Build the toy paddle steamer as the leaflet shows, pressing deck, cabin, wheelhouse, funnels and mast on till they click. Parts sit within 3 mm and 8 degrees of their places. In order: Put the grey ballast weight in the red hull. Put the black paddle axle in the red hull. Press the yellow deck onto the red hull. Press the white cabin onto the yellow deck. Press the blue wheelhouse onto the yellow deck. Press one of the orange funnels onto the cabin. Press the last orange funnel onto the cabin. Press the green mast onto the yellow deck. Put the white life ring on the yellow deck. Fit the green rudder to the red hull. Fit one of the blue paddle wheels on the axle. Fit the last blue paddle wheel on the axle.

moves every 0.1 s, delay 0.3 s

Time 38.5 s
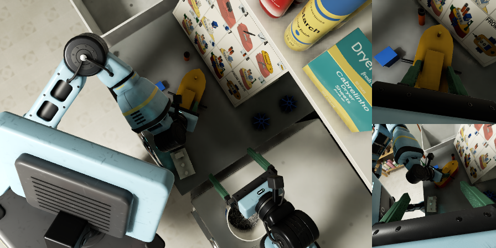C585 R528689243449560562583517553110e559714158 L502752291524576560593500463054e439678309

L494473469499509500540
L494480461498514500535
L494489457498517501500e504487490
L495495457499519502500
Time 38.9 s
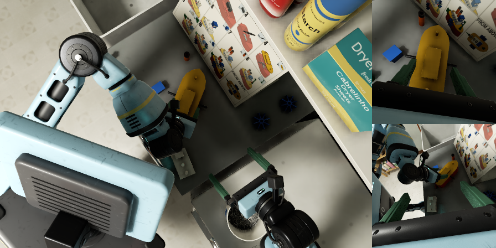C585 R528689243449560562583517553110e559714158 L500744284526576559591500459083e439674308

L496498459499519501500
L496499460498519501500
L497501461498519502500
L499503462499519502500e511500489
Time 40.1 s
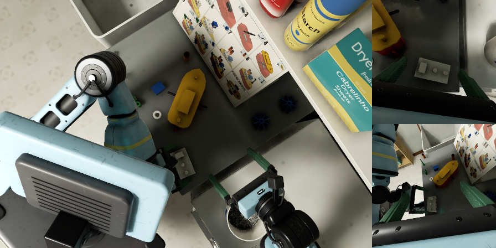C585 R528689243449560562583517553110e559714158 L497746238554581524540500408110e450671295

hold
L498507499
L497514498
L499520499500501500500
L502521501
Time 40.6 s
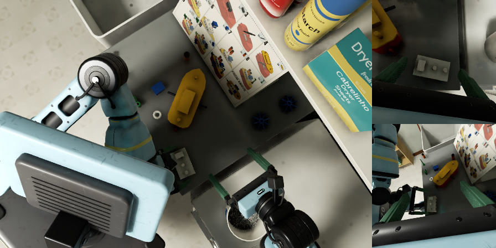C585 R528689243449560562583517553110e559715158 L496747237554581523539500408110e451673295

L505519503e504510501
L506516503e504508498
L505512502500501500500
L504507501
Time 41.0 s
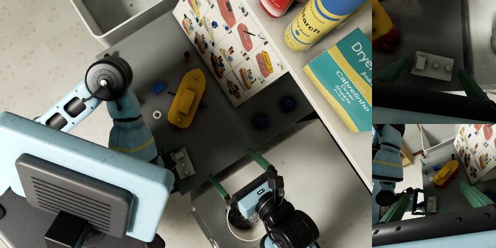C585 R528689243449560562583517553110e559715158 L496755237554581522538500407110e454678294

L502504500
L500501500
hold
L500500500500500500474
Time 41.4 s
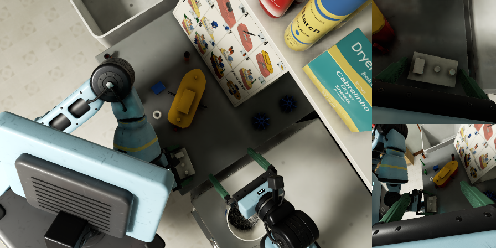C585 R528689243449560562583517553110e559714158 L499760237555581522537500407110e455681294

hold
hold
hold
hold
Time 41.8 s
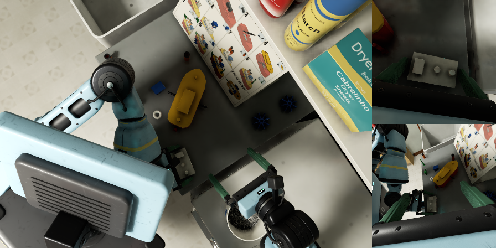C585 R528689243449560562583517553110e559714158 L499761237555581522537500407102e455681294

hold
L500490500
L500479500
L500468500500503500500e487478506
L500461502500507500500e479473512
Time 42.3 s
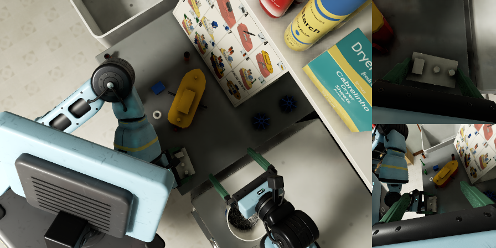C585 R528689243449560562583517553110e559714158 L499760237554581522537500407095e455681294

L500459512500511500500e467474523
L499463525499514500500e453479534
L497474536499517500500e443491542
L496485543499518500500
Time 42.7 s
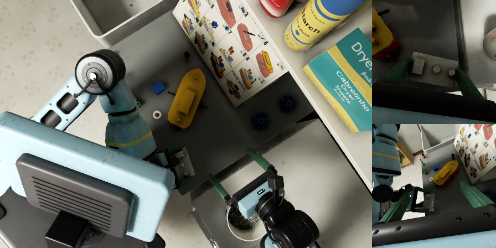C585 R528689243449560562583517553110e559715158 L499746238556581518530500405095e450673297

L496493547500518500500
L496498547500518500500
L496500547500518500500
L496501548500518500500e449514517
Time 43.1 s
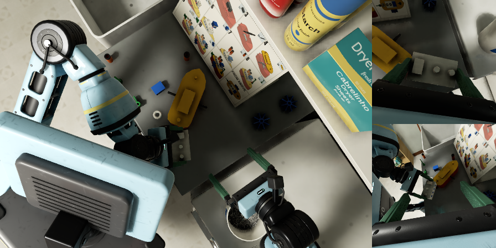C585 R528689243449560562583517553110e559715158 L497736255559581503505499400095e426669313

L496502549500517500500e456514512
L496504547500515499500e465519509
L496509540501511499500e477519506
L497514531501508500500e487516504
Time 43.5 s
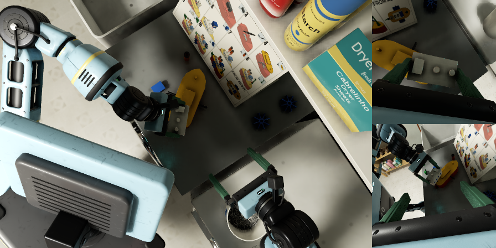C585 R528689243449560562583517553110e559715158 L496736276557581487479499402095e402676324

L499515517e494511503
L500513505e499508502
L500508501501501500500e500503501
hold
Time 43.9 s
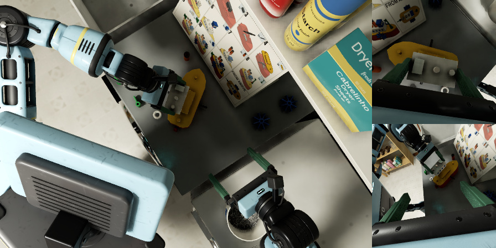C585 R528690243449560562583517553110e559715158 L494740292555581479464499407095e391683327

hold
hold
L501500499
L503500498
L505500498
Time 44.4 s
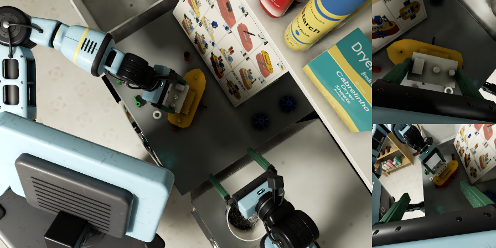C585 R528689243449560562583517553110e559714158 L494743293555581479463500407095e391685328

L506500498
L506500499500501500500
L506500499
L505501498
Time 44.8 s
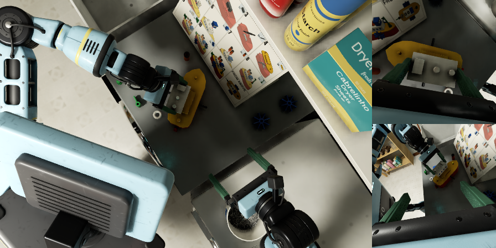C585 R528689243449560562583517553110e559714158 L496743292554581479463500407095e392685328

L505501498
L505500499
L506500499501501500500
L506501499
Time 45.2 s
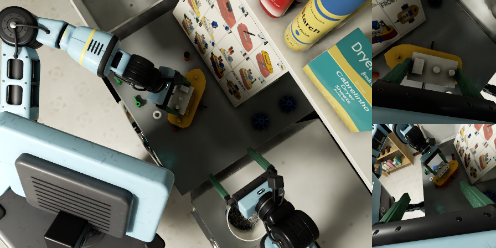C585 R528689243449560562583517553110e559714158 L498744291554581478462500407095e395685328

L505502498
L504503498
L504503499
L503504500
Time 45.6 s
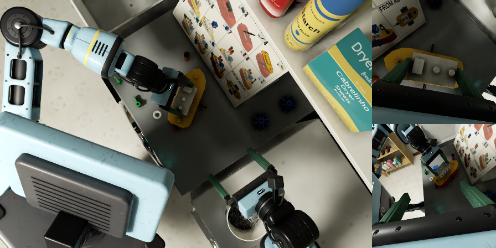C585 R528689243449560562583517553110e559714158 L501744291554581478462501408095e398685327

L501505500
L500506500
L500506500
L500506500
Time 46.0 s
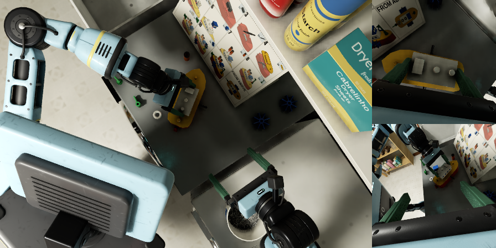C585 R528689243449560562583517553110e559714158 L502745290554581478462501408095e400686327

L500505500
L499503500
L499502500
hold
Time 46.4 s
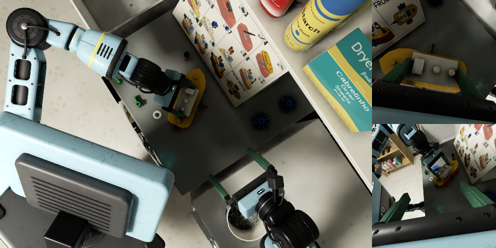C585 R528689243449560562583517553110e559714158 L502748290554581478462501408095e400687327

hold
L500500500500500500500
hold
hold
hold
L500500500500500500515
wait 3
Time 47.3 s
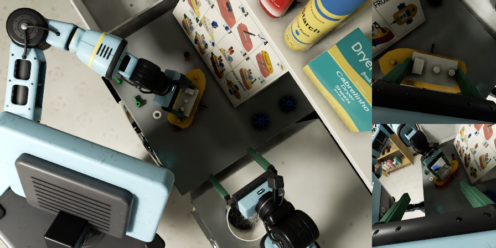C585 R528689243449560562583517553110e559715158 L502748290555581478462501408095e400687328

L499498501
L495492502
L491485503
L487478504500496501500
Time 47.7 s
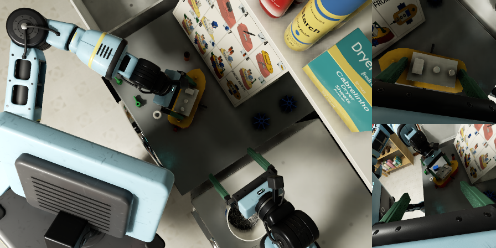C585 R528689243449560562583517553110e559714158 L502748290555581478462501408110e400687328

L484475506500492502460
L482480507501488502460
L481488506501484503460
L481493506500483503467e485488497
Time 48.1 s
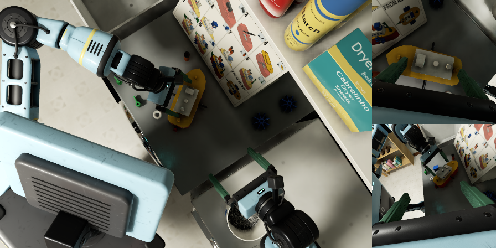C585 R528689243449560562583517553110e559714158 L498741292555581481466501406110e395685328

L482496506500483503500e488490497
L482498505500483503500e490491497
L481499505500483503500
L481500505500483504500
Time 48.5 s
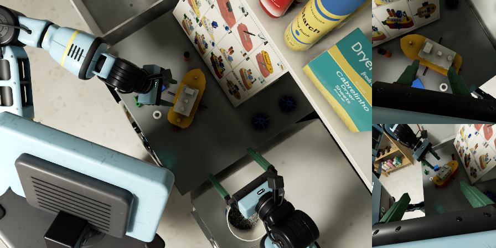C585 R528689243449560562583517553110e559715158 L489736295555583494488501401059e388680326

L482502505499482504500
L482504505499482503500
L482506505499483503500
L483509505499483503500
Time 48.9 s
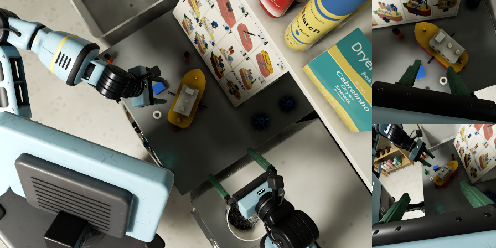C585 R528689243449560562583517553110e559715158 L481735297550586508514500401059e384677325

L486513505499483503500e503498500
L491518505499483503500e510500501
L496520505499484503500e515502502
L499519503499488502500e514503502
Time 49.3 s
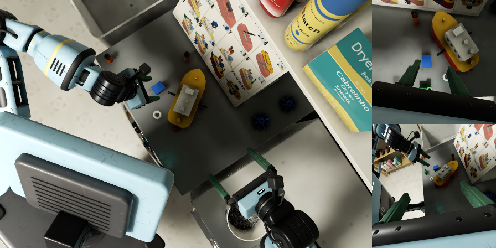C585 R528689243449560562583517553110e559715158 L474738299544588519540500408059e382677325

L500514502499492501500
L500507501500496501500
hold
L500500500500500500500
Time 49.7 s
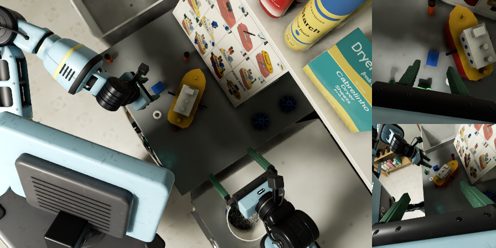C585 R528690243449560562583517553110e559714158 L472746301536590526558500419059e387677326

hold
L501502501
L503508502500501500500
L505515505
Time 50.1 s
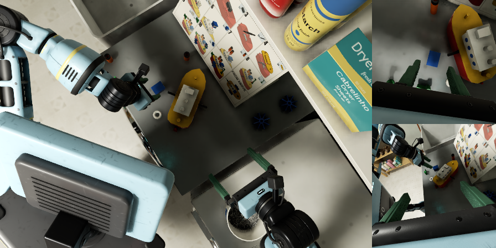C585 R528689243449560562583517553110e559714158 L472747301535590526560500420059e388678326

L507520506500502500500
L508522506500503500500
L507520505e508509502
L505517504500501500500e507506501
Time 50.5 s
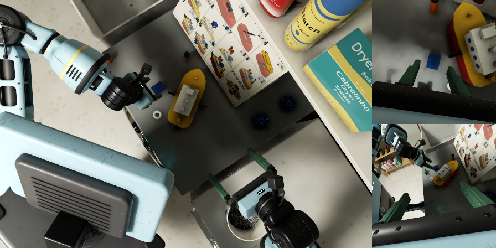C585 R528689243449560562583517553110e559714158 L474752303535590526559500419059e389680327

L504512503e505505501
L503508502e503504501
L501504501e502501500
hold
